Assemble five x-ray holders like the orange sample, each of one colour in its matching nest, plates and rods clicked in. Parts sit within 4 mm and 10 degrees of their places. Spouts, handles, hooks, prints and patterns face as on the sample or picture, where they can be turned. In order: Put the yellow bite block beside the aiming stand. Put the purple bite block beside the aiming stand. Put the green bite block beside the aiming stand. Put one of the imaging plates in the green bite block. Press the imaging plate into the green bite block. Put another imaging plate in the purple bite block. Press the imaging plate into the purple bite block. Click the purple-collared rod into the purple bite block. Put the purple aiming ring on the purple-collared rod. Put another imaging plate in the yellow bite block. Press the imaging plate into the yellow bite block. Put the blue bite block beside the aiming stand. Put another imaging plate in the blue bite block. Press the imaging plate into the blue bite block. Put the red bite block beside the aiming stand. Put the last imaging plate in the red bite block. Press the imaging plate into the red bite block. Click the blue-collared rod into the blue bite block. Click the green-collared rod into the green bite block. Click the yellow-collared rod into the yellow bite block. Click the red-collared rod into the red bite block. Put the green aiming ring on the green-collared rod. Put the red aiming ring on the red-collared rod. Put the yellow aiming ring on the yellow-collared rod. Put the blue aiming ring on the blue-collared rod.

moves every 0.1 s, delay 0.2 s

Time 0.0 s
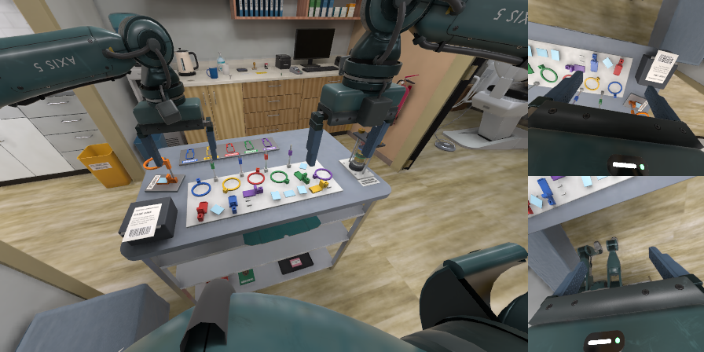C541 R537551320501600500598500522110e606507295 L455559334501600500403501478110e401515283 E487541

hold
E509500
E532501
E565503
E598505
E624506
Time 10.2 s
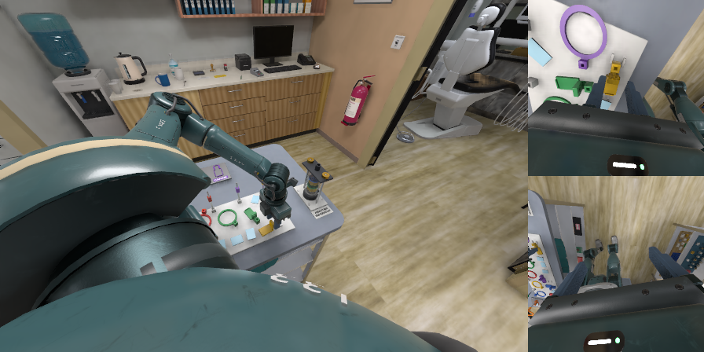C544 R596549244500600499569500427110e610506172 L508635335500600500551500414035e444545350 E546544

L498511502501500499500
L499511501
L500508500
L500504500
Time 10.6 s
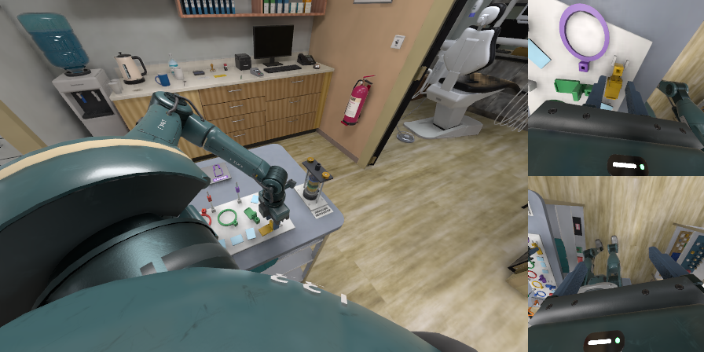C544 R596549244500600499569500427110e610506172 L507638335501600501551501414035e445545350 E546544

hold
hold
L500500500500500500479
hold
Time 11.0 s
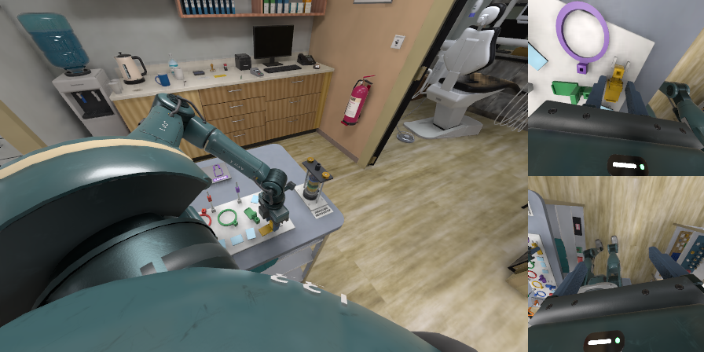C544 R596549244500600499569500427110e610506172 L507640336501600501551501414035e445546350 E546544

hold
hold
hold
hold
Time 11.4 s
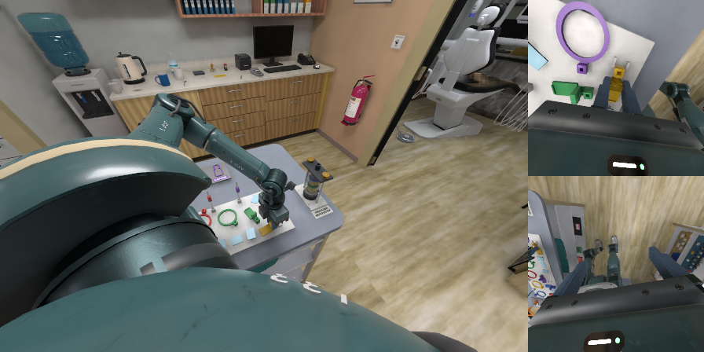C544 R596549244500600499569500427110e610506172 L507640336501600501551501414020e445546350 E546544

L500491500500500500492
L500479501
L498463502500497500500
L494451502500494500500
L488445505500489500500
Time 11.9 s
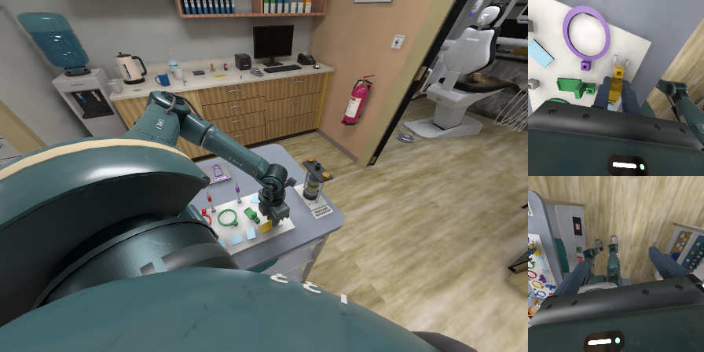C544 R596549244500600499569500427110e610506172 L507634336501600501551501414020e443545350 E546544

L481446508500486501500
L470451512499484501500
L460461515499483501500
L452474518500483501500
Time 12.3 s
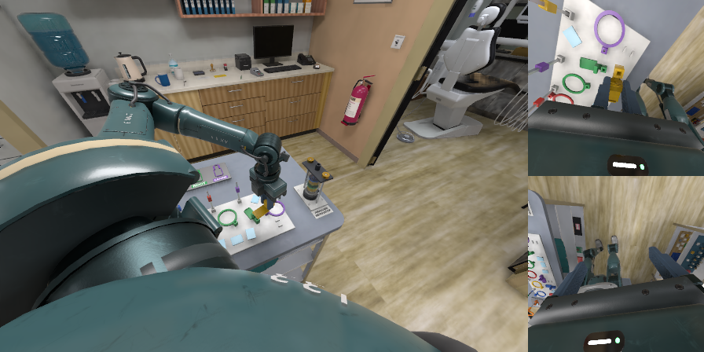C544 R596549244500600499569500427110e610506172 L501611338501600502565501424020e430539345 E546544

L446487521500483501500
L444498522500483500500
L444506521500483500500e463511455
L444510521500483501500e471512459
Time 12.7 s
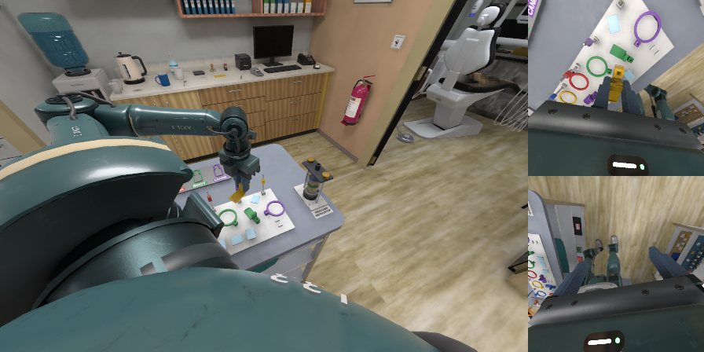C544 R596549244500600499569500427110e610506172 L480602346500600501582500443020e410540330 E546544

L445511521500484501500e477508463
L443512522500483501500e482504467
L443511522500483500500e486505470
L444511522500483500500e490505476
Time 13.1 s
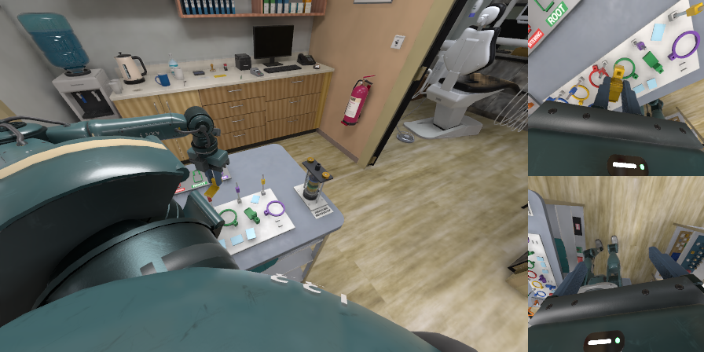C544 R596549244500600499569500427110e610506172 L455606355500600500594500465020e396544313 E546544

L444511522501484501500e493502482
L444511522501484501500e496503488
L445510521500483501500e498501494
L444511522500483501500e500503499
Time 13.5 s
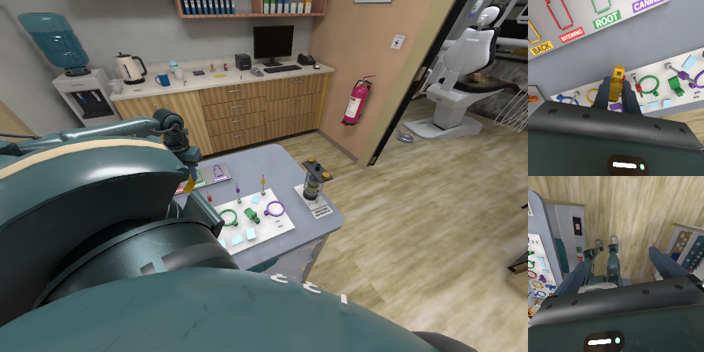C544 R596549244500600499569500427110e610506172 L431611364500600500599500489020e392546302 E546544

L444511522501483501500e501503502
L444512522501483500500e503504507
L445514521500484501500e506503515
L446517521500484501500e509503520
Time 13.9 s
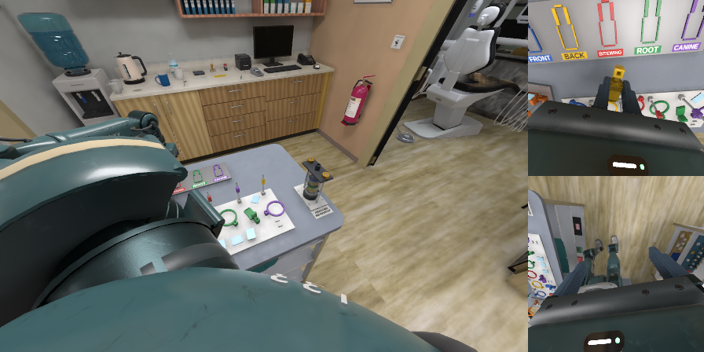C544 R596549244500600499569500427110e610506172 L407616373500600500599500514020e391547301 E546544

L449521521501485501500e512506525
L456527518501488501500
L465531515501492501500
L477528511
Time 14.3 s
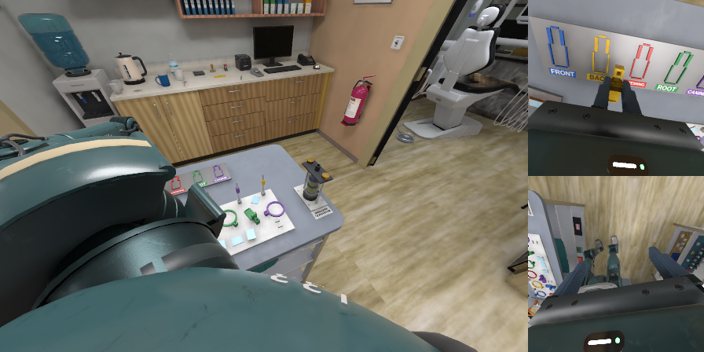C544 R596550244500600499569500427110e610506172 L385625381500600500593500537020e395550309 E546544

L489521507501499501500e512514515
L497511503e505511505
L500504500e501504501
L500500500
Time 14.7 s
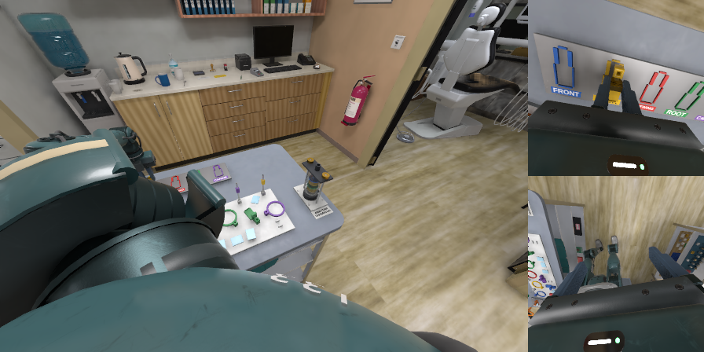C544 R596549244500600499569500427110e610505171 L377636384500600500591500542020e402553319 E546544

hold
hold
L499503498504501497500
L497506497507501495500
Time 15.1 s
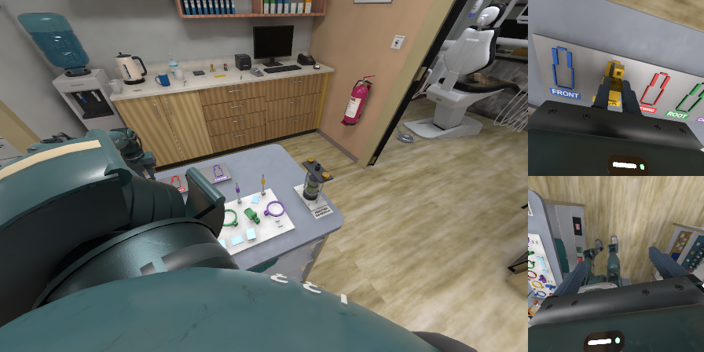C544 R596550244500600499569500427110e610506172 L376636385500600500591500541020e402555319 E546544

L496506496507500496500
L499504499504500498500
L500502498502500499500
L500501498
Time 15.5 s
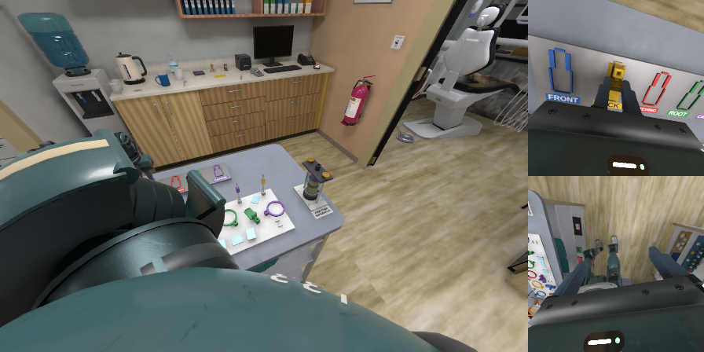C544 R596549244500600499569500427110e610506172 L375638384505600509591492541020e400556315 E546544

L499503498498500501500
L499504500495500503500e507504510
L499505501494500504500e509508512
L499506501494500504500e511509511
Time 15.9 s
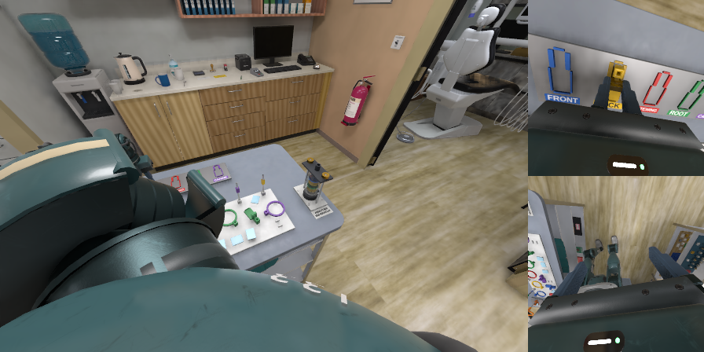C543 R596550244500600499569500427110e610506172 L375639383505600508591493540020e399557314 E546544

hold
hold
hold
hold
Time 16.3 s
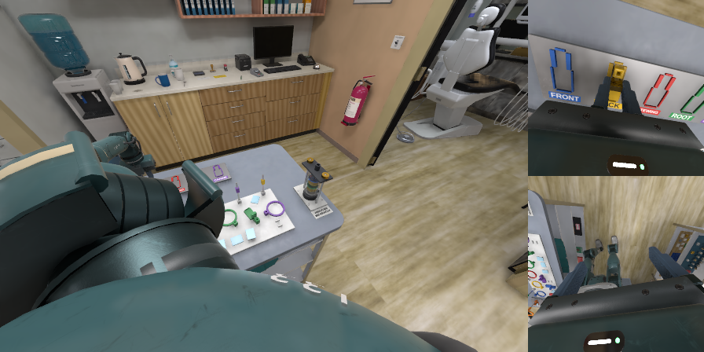C543 R596550244500600499569500427110e610506172 L376639384501600501591498540020e403559319 E546544

L499502500
L499498500
L500495501e498501497
L501492501e498501497
L501494501e499500499
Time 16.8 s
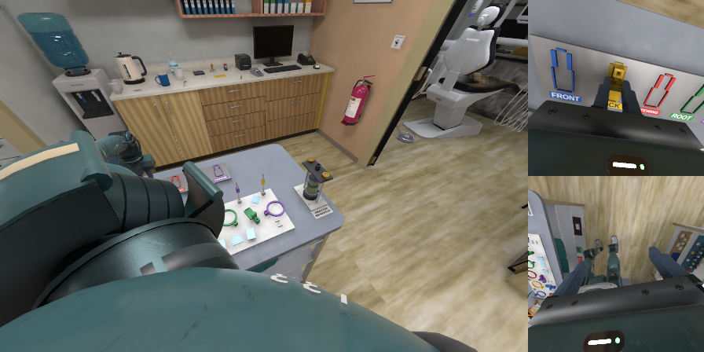C544 R596549244500600499569500427110e610506171 L375638383501600501591499541020e403559318 E546544

hold
hold
hold
L500502499504500498500
L500504498507500496500
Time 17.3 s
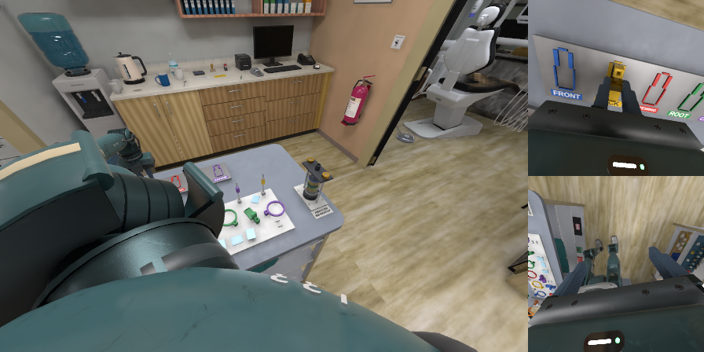C544 R596549244500600499569500427110e610506172 L376637384501600501591499541020e402559317 E546544

L499505497506500496500
L499504499504500498500
L499503499
L499502497500500500500
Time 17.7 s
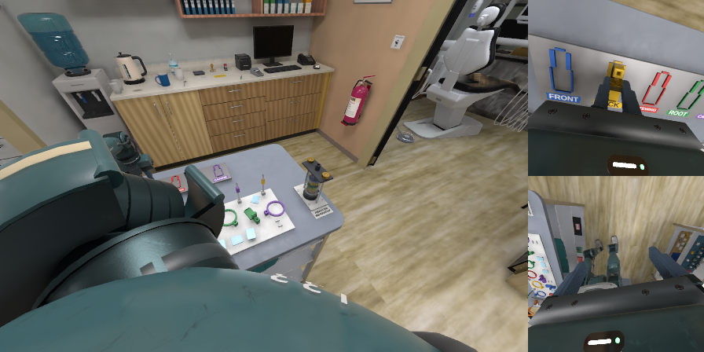C544 R596549244500600499569500427110e610506172 L376638383505600508591492540020e400560313 E546544

L499503498497500501500
L500504499495500502500
L500505500494500504500
L499506500495499504500e508505512
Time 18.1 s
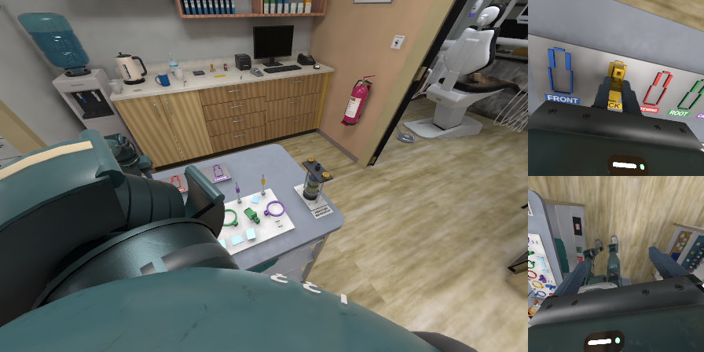C544 R596549244500600499569500427110e610506172 L375638383505600508591492540020e400561313 E546544

L499505500497499503500
hold
L499505499499500500500
hold
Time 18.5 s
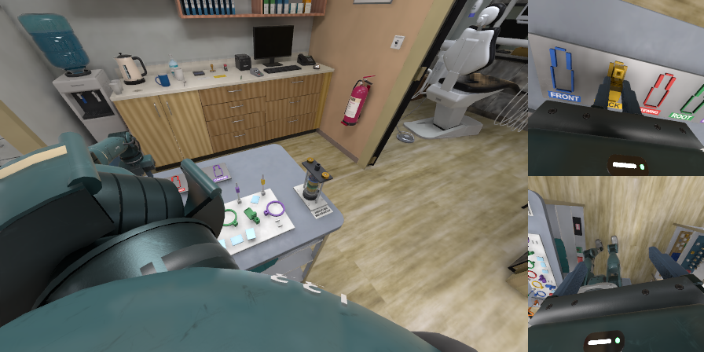C543 R596550244500600499569500427110e610506172 L375639384501600501591498541020e403561318 E546544

hold
L499502500
L499498500e500503498
L500495501
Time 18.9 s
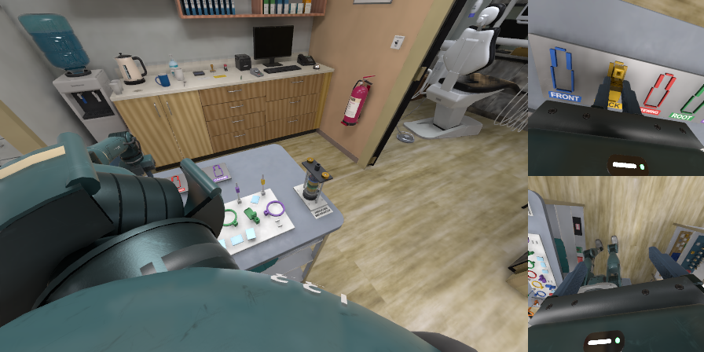C543 R596550244500600499569500427110e610506172 L375639384501600501591498541020e403561318 E546544

L501492502
L501494501
hold
L500500500
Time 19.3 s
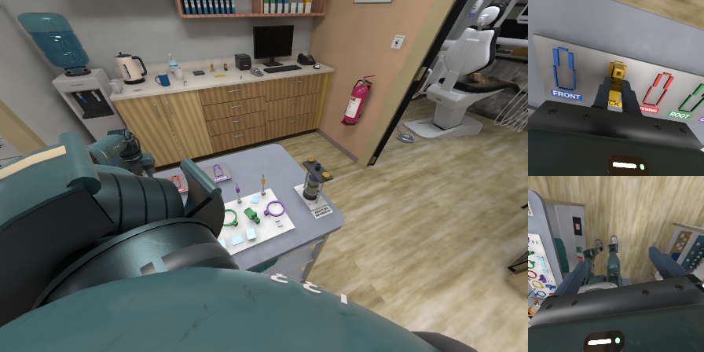C544 R596549244500600499569500427110e610506172 L376637384501600500591499541020e403561317 E546544

hold
L500500500501500500500
L500502499504500498500
L500504499507500496500
L499505499506500496500
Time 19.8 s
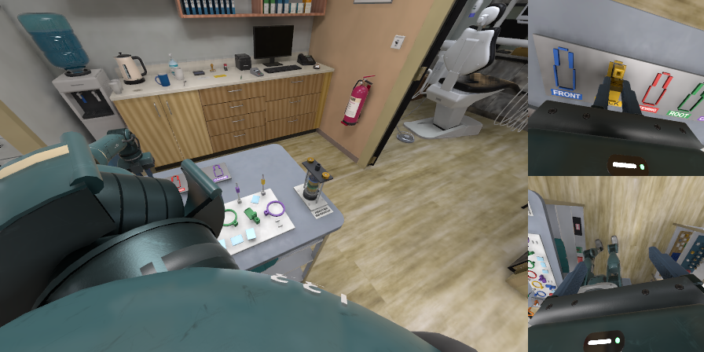C544 R596549244500600499569500427110e610506172 L376637384501600501591499541020e403561317 E546544

L499504499504500498500
L500503498
L499502497
L499502498498500501500
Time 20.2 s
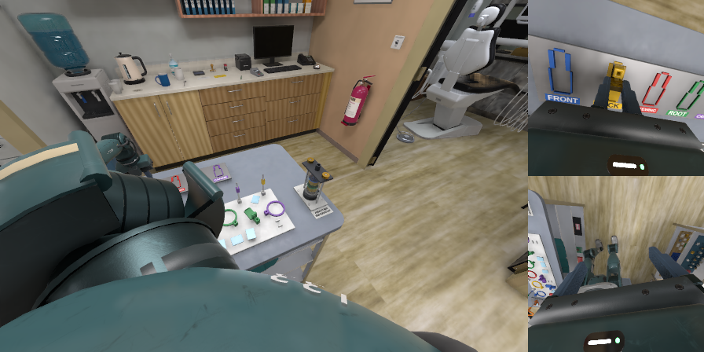C544 R596549244500600499569500427110e610506172 L375638383506599509591491541020e401563312 E546544

L499504500495500503500
L500505500493500504500e510503514
L499506500494500504500
hold
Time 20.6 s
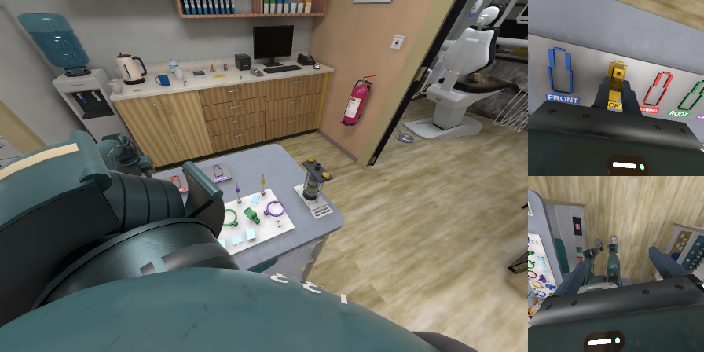C544 R596549244500600499569500427110e610506172 L375639383504600506591493541020e401563314 E546544

hold
hold
L499502500
L500498500e500503500
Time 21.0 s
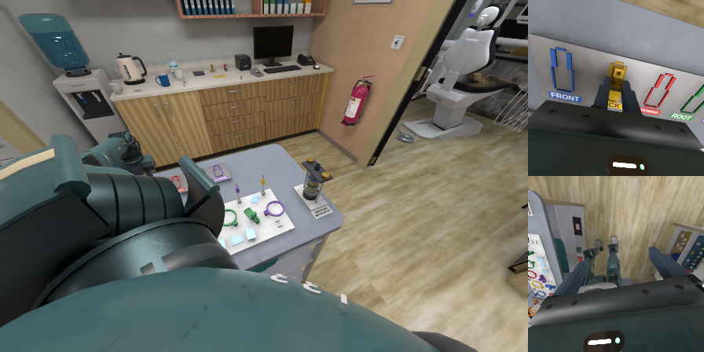C543 R596550244500600499569500427110e610506172 L375639384501600501591498541020e403563317 E546544

L500495501e500503499
L501492502e499500500
Le499499501
hold
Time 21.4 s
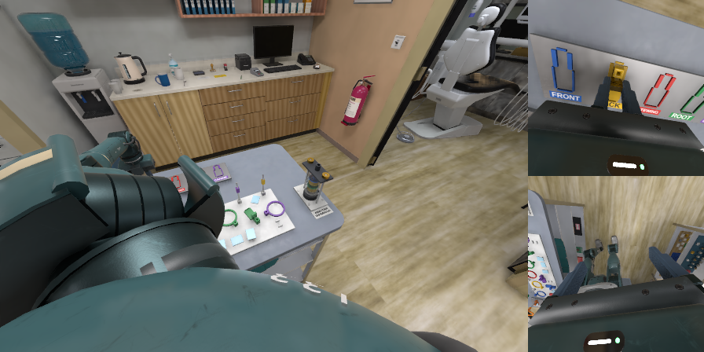C544 R596549244500600499569500427110e610506171 L376638383501600501591499541020e404564316 E546544

L500500500
hold
hold
L501502499503500498500
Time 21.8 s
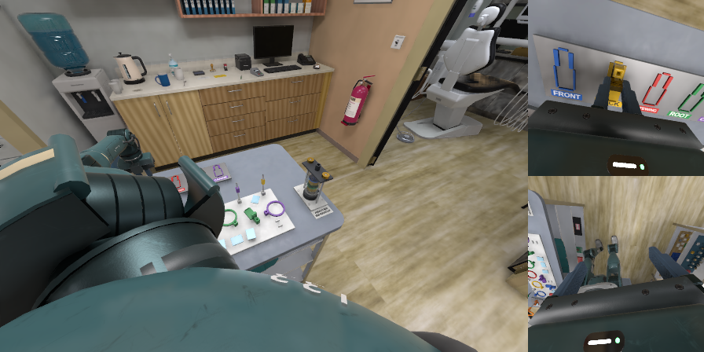C544 R596549244500600499569500427110e610506172 L376637384501600501591499541020e403564316 E546544

L501504498507500496500
L500504498507500496500
L499503498504500498500
L500502499
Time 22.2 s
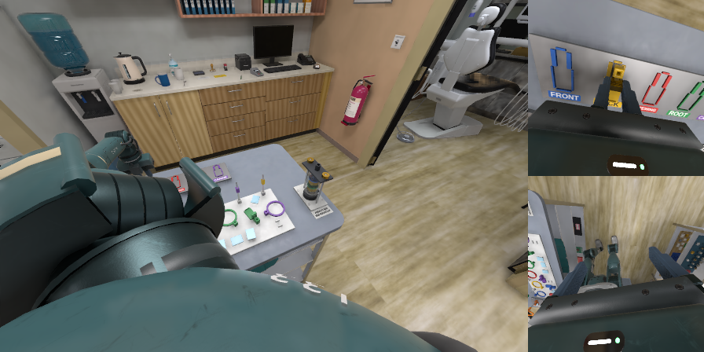C544 R596549244500600499569500427110e610506171 L376638383504600506591494541020e402565313 E546544

L499502497
L499503498497500501500
L500504498495500502500
L500505499493500503500
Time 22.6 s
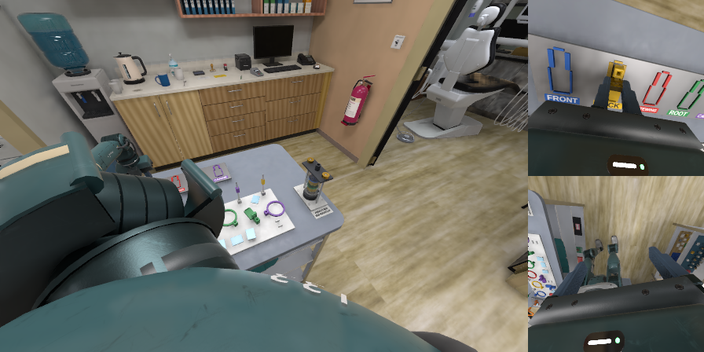C544 R596549244500600499569500427110e610506171 L375638383505599510591491541020e401566310 E546544

L500506499494499503500
L499506499496499502500
L499505498
hold
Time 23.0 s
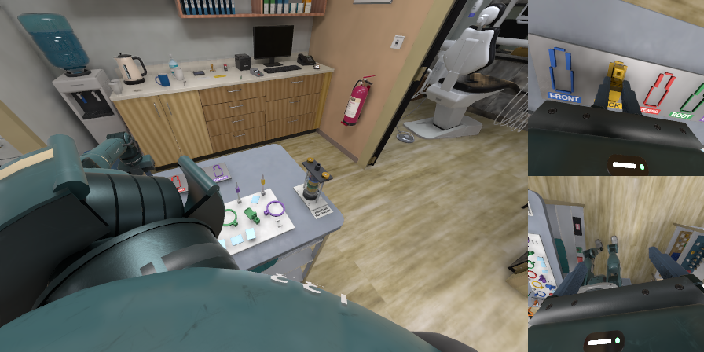C544 R596550244500600499569500427110e610506172 L376639383502600502591497541020e403565316 E546544

hold
L499502498
L500498499
L500495500
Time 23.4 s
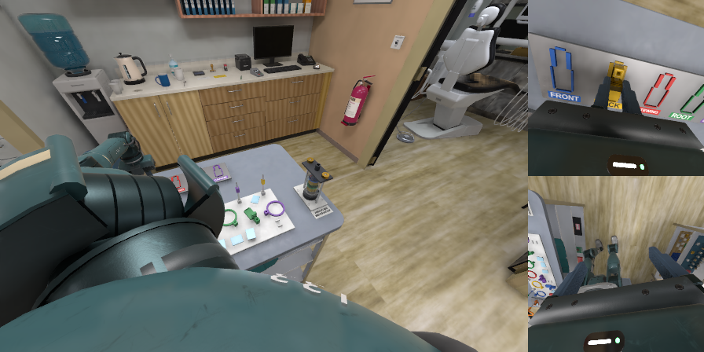C543 R596550244500600499569500427110e610506172 L376639383502600501591498541020e404565317 E546544

L501492501
L501494501
hold
hold
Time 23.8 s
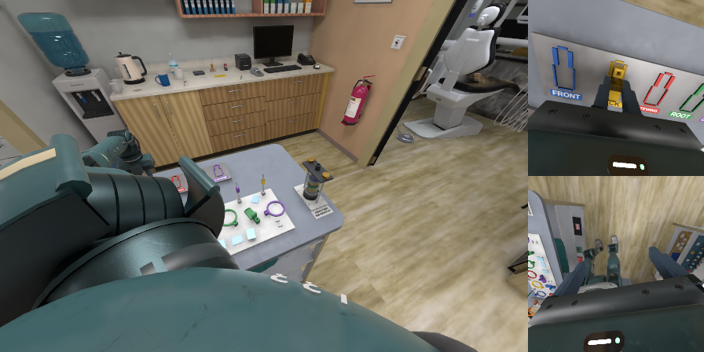C544 R596549244500600499569500427110e610506172 L376637383501600500591499541020e403564316 E546544

L500502500504501498500
L500504500507502496500
L499504500506501497500
L500504500504501498500
